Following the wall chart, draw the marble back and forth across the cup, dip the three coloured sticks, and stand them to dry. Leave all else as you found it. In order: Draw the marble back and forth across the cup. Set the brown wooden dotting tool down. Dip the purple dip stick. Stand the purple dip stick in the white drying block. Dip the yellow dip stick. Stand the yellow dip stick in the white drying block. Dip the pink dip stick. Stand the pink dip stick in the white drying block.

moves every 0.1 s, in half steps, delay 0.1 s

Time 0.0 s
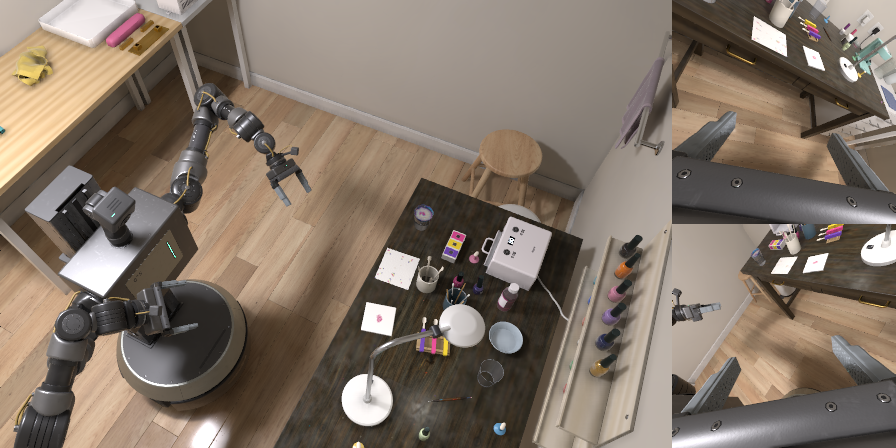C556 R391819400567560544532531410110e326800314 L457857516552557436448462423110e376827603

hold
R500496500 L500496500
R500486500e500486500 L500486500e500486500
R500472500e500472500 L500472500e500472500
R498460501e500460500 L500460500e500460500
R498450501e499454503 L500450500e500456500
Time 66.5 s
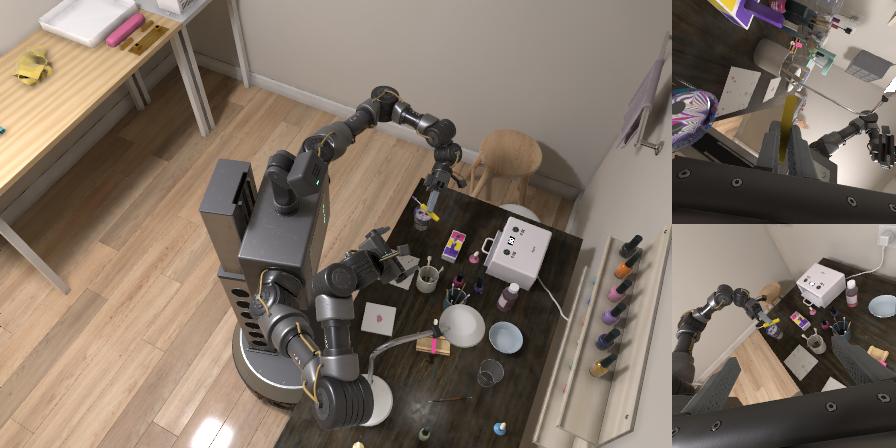C556 R531783421552560561556531423110e493763321 L566854498466533412516410460011e532822592

L542518494536478569500
L547522491536476569500
L549526484538474568500
L552530470538474568500e561488428
L553534460536476567500e561482416
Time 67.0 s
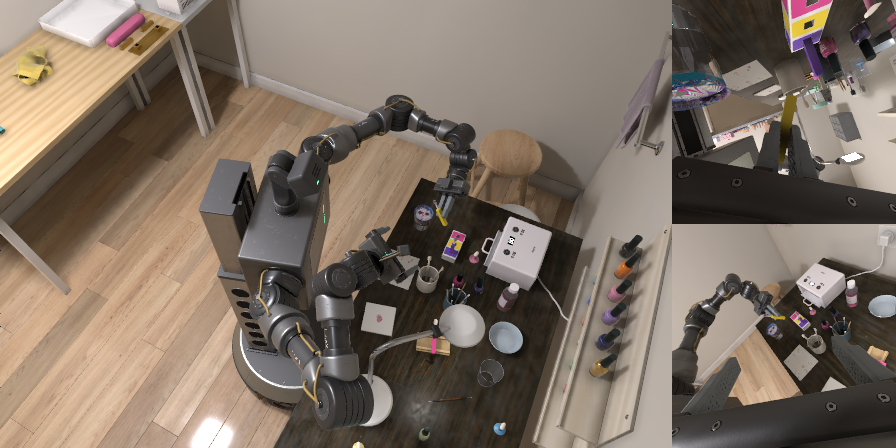C556 R531783421552560561556531423110e493763321 L577859496461538416571454447011e544822580

L544534458530478554500e551492425
L531532462522484540500e535500440
L514520477512490521500e516504470
hold
L500500500
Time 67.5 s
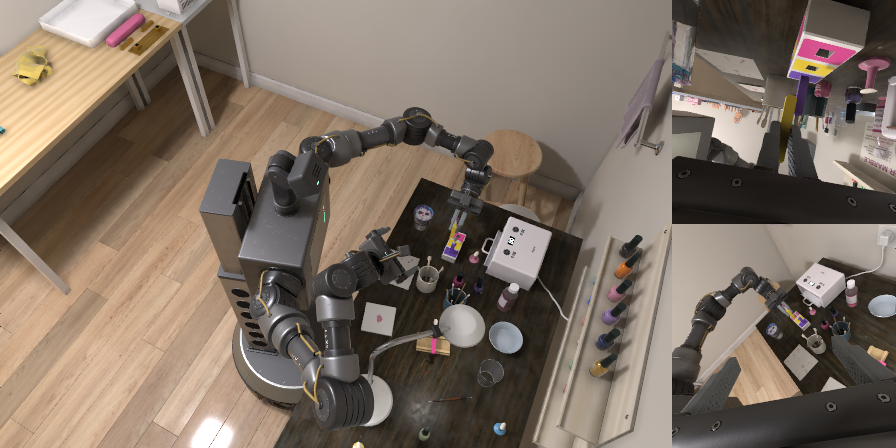C556 R531783420552560561556531423110e493764320 L587867487458539418589500454011e556820563

hold
hold
L513514494
L523528491
L520536490
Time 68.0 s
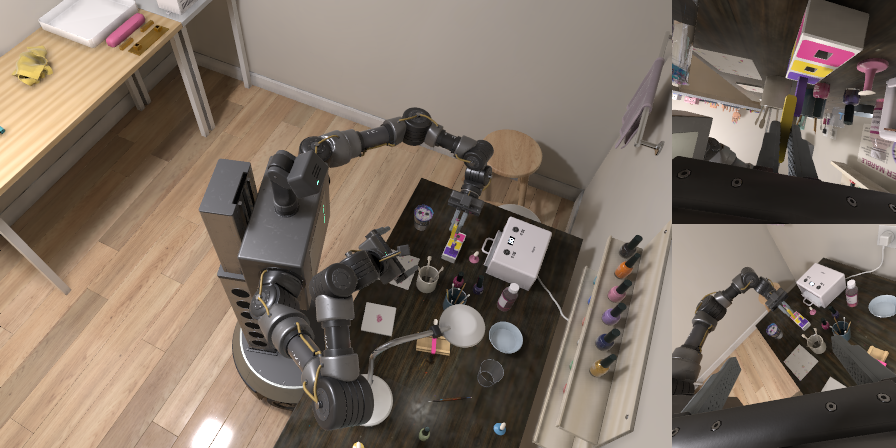C556 R531783421552560561556531423110e493764321 L588868487459540418589500455011e556821563

L511534495
L502528499
L500522500
L500518500
L500520500
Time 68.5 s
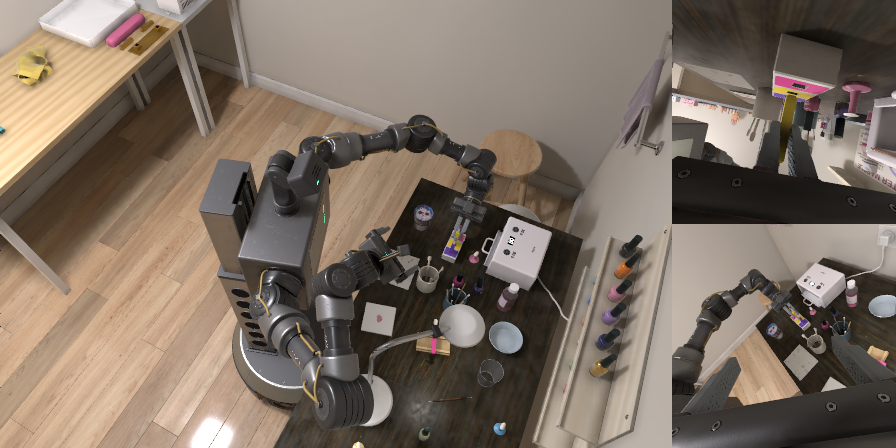C556 R531783421552560561556531423110e493764321 L590875485458539418589500455011e559822556

L500522500
L499522498
L500514500
hold
hold
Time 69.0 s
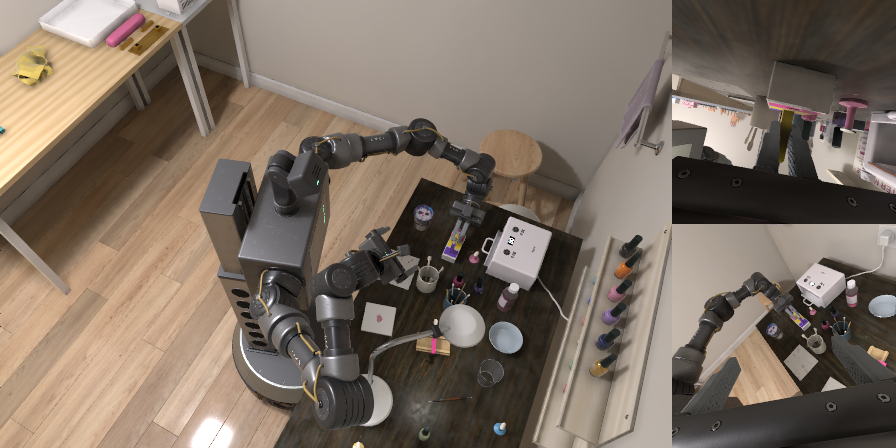C556 R531783421552560561556531423110e493764321 L590880485458540418589500455011e559824555

hold
L500500500500500500515
hold
hold
hold
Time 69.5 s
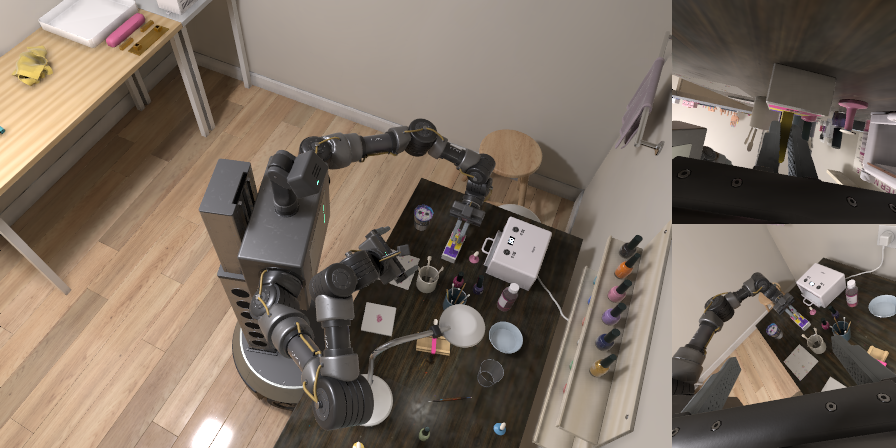C556 R531783421552560561556531423110e493764321 L591881485459540418589500455013e559824554

hold
hold
L505494511
L515484531
L522462548497502490500
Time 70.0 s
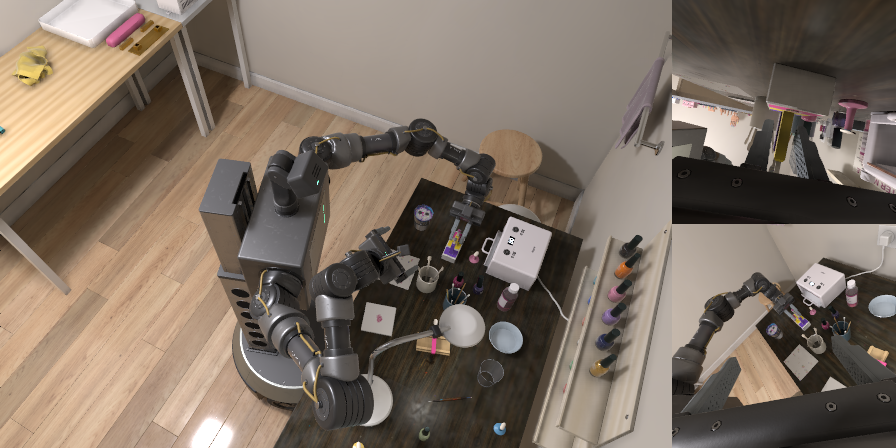C556 R531783421552560561556531423110e493764321 L591880486458540418589500455026e559824554

L526434553491504476500
L512414540486508458500
L490406517483512440500
L469404492481516428500
L452414472483518426500
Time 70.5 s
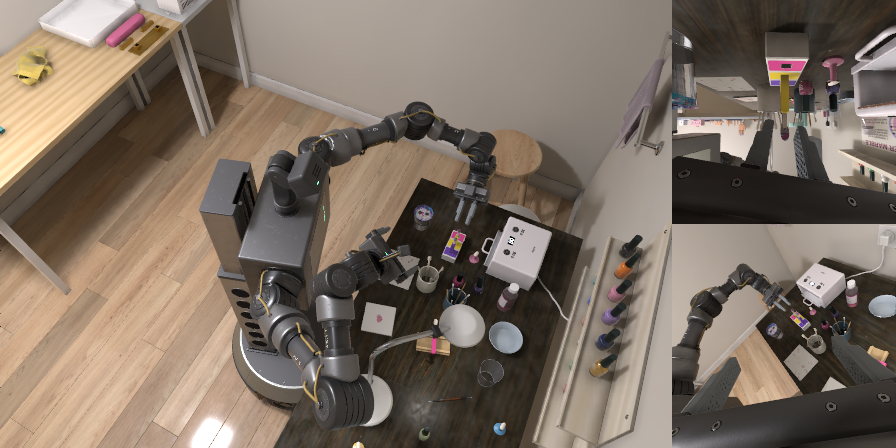C556 R531783421552560561556531423110e493764320 L593861495467544416580466451026e551813572

L441424453485520425500
L432434438485522425500e456494556
L430442429487526425500
L427448421491528426500
L429458412495532426500
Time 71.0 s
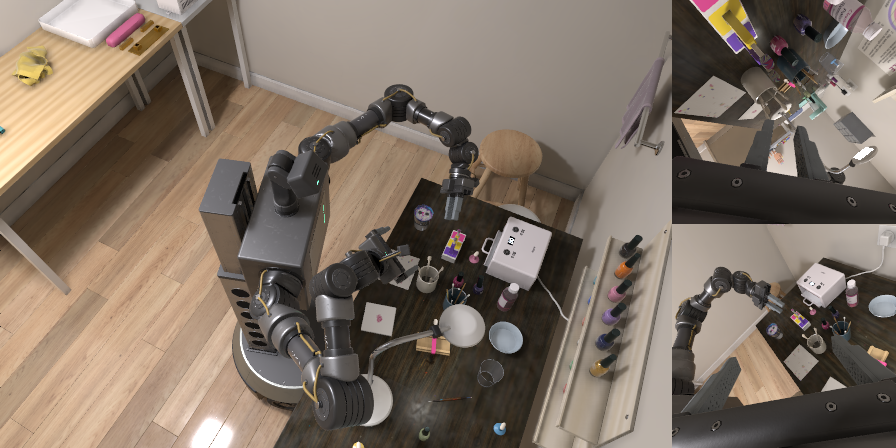C556 R531783421552560561556531423110e493764320 L580845483481550416537424446026e542812584

L434470407498534428500
L440480401500538427500
L447492397503538430500
L459504393508542433500
L468516390510544435500e563462386
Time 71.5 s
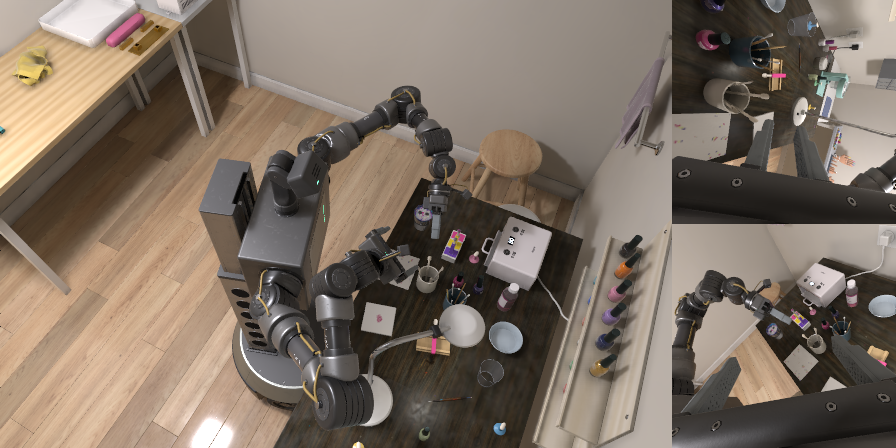C556 R531783421552560561556531423110e493764321 L564838460491559420468422446026e550807574

L483528390513548438500
L494542391517550443500
L507554394520550448500
L516566396521552450500
L524576402523552456500
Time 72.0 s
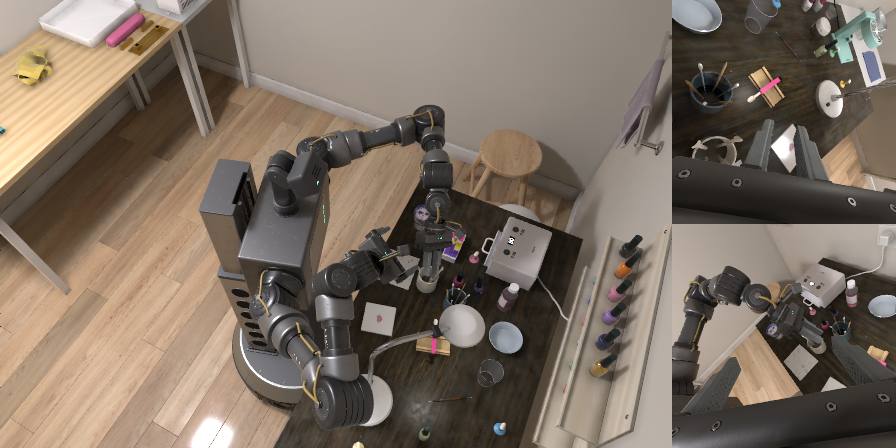C556 R531783421552560561556531423110e493764321 L560847432493573432416459465026e564799541

L530588408526552461500
L529592419527550465500
L526596430527548469500
L518582447522540477500
L509562466516528485500
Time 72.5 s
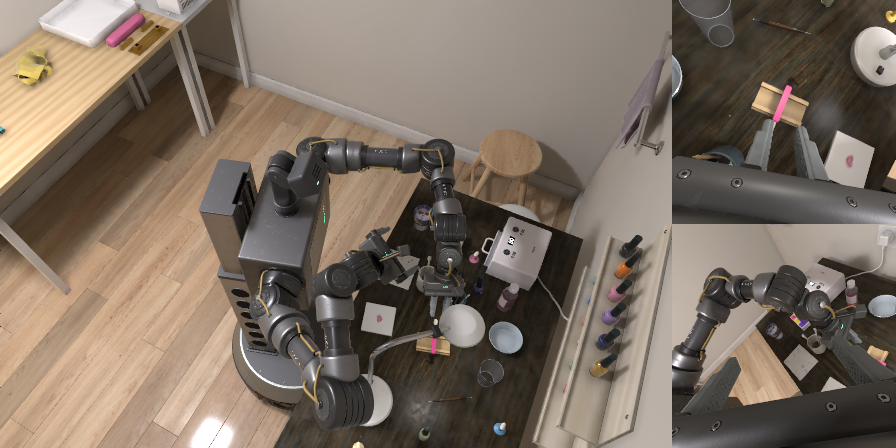C556 R531783421552560561556531423110e493764321 L566868410493588453400494504026e565798503

L502534485509514493500
L501516498503504497500
hold
hold
L500498500500500500500
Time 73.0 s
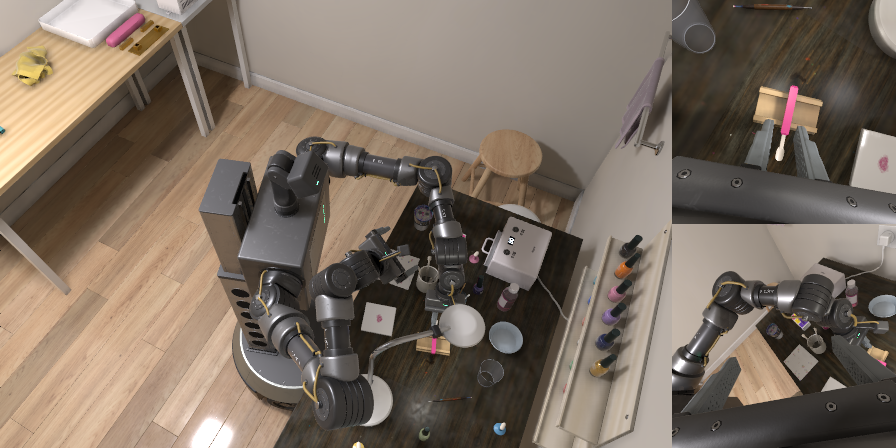C556 R531783421552560561556531423110e493764321 L568877405494592461401500517026e562799492

L498502499
L495514491
L491530484
L488540479
L488542481
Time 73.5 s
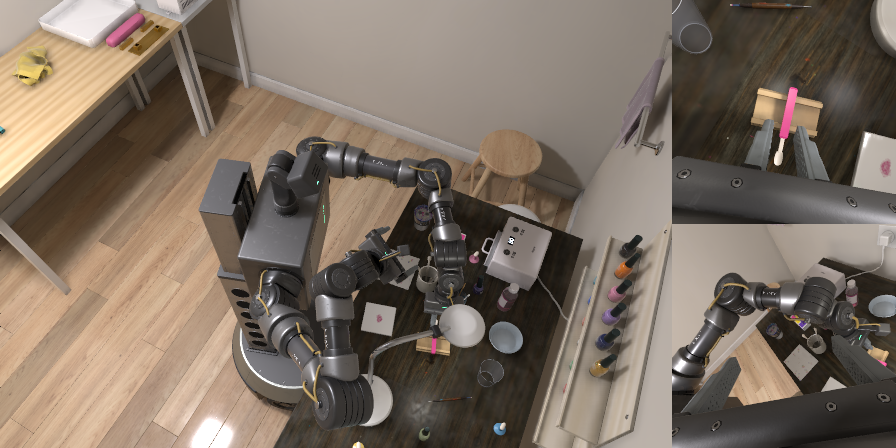C556 R531783421552560561556531423110e493764321 L567880403494592461401500517026e562801490

L494536485
L495530491
L498522494500500500500
L499520496
L499512498
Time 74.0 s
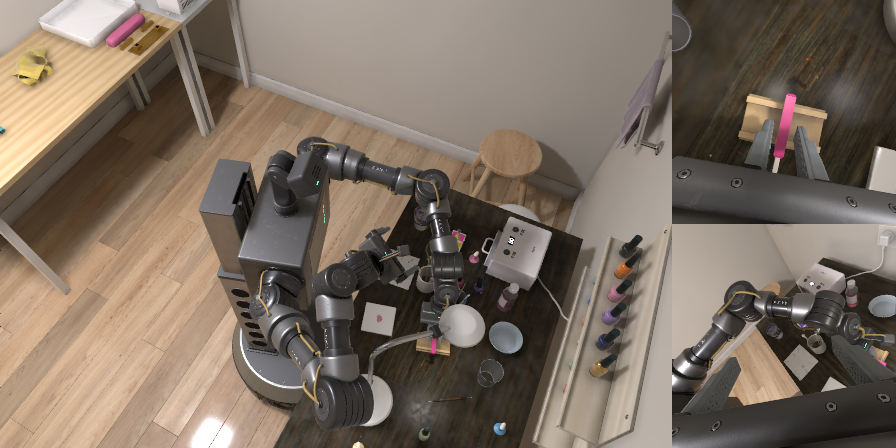C556 R531783421552560561556531423110e493764321 L565888400494592461401500517026e561807486

hold
hold
L500500500500500500474
hold
L500500500
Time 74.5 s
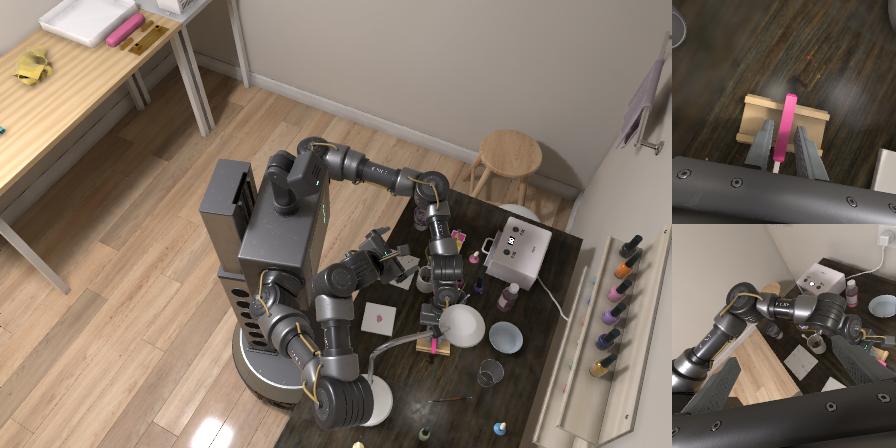C556 R531783421552560561556531423110e493764321 L565890399493592461401500517022e560808485

hold
hold
hold
L500474500
L497448503499500502500
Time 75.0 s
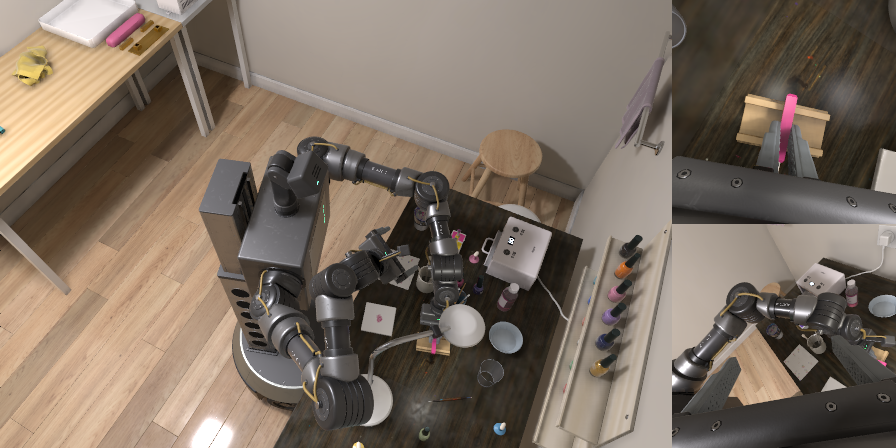C556 R531783421552560561556531423110e493764321 L565890399493592461401500517011e560808485

L479424512493498506500
L454418528487498512500
L431418551482496518500e526474597
L420428571481496520500
L421438587480496518500
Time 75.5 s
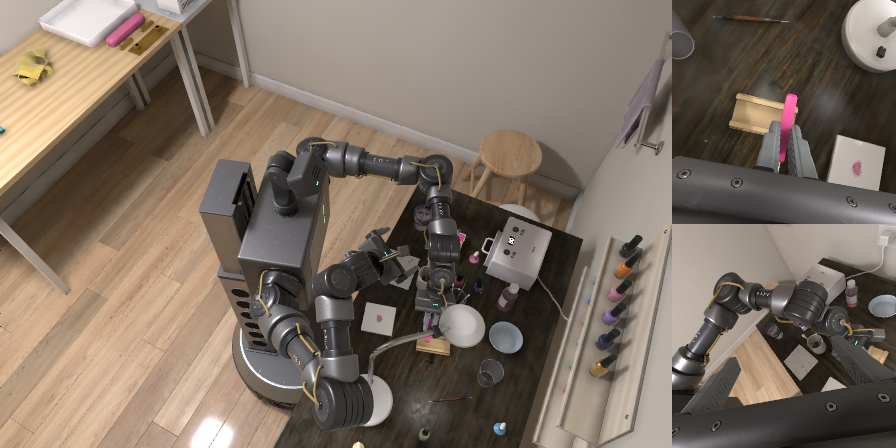C556 R531783420552559561556531423110e493764320 L557873405488588454401495515011e564800497

L429448600480498516500
L442456610480498516500
L455464619479498514500
L468470628479498512500
L477476629478500510500
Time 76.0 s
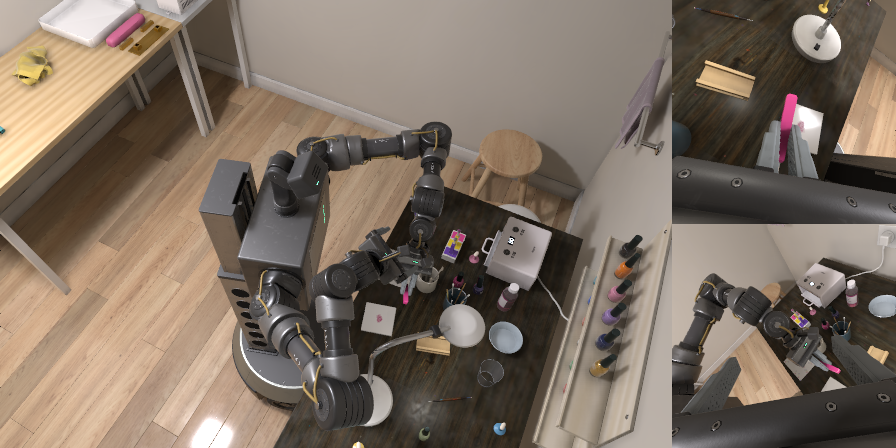C556 R531783420552559561556531423110e493764320 L541860430480576439402485514011e566803533

L490480632479500508500e434524677
L498484632481500506500
L507488631483500505500
L513492633482502503500
L519496632482502501500
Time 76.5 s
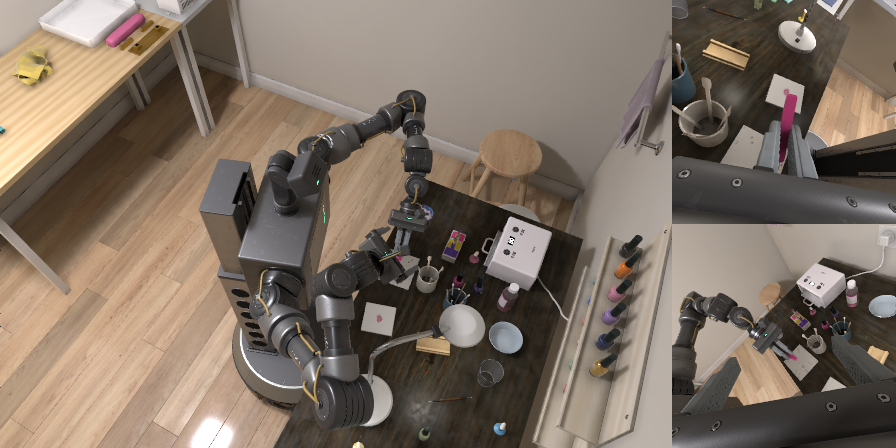C556 R531783421552559561556531423110e493764320 L539855463476563426403482516011e548810576

L523498631483502499500
L527500630484504496500
L526504632484506494500
L523508631483506490500
L521510625482508489500
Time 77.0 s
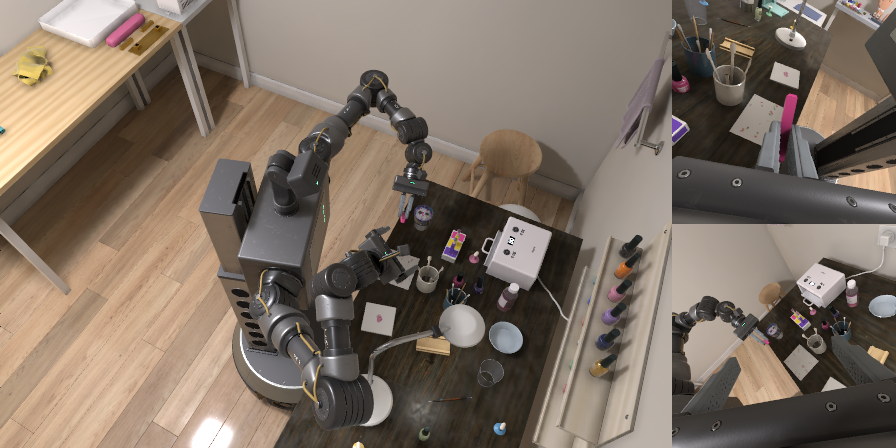C556 R531783421552560561556531423110e493764320 L544854496475552418403487521011e519812602

L515514596484510488500
L510516564487510489500
L504512530491506492500
L501506510
hold
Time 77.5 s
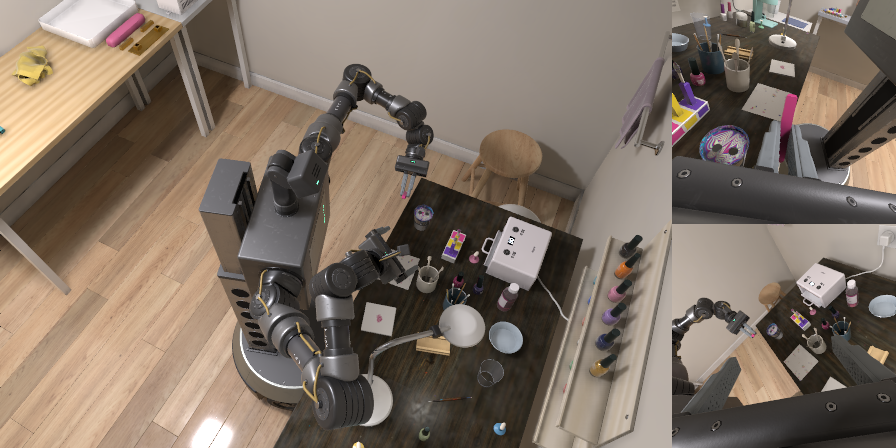C556 R531783421552560561556531423110e493764320 L547857517474544414404500528011e506811608

hold
hold
L510498478494500502500
L523494456487500504500
L534492436481500507500e549510475
